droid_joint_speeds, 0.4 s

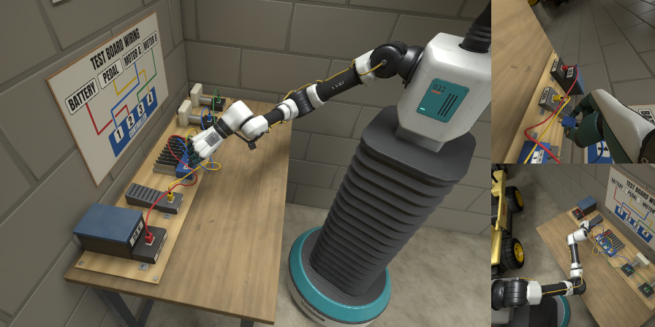R joints 7 45 95 19 -50 -13, 519 -547 149, 25 -54 -80, 96 24 14, 6, tips 15 32 124, 15 61 125, 7 45 62, -10 42 56, -22 42 51. Torso joints 427. Base. Camera 946 -6 782, -58 -44 -68, -64 77 6

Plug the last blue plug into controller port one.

[-0.51, 0.54, -0.15, 0.29, 0.78, -0.38, 1.00, 0.000, 0.000, 0.000, 0.000, 0.000, 0.000, 0.000, 0.000, 0.000, 0.000, 0.000, 0.000, 0.000, 0.000, 0.000, 0.000, 0.000, 0.000, 0.000]
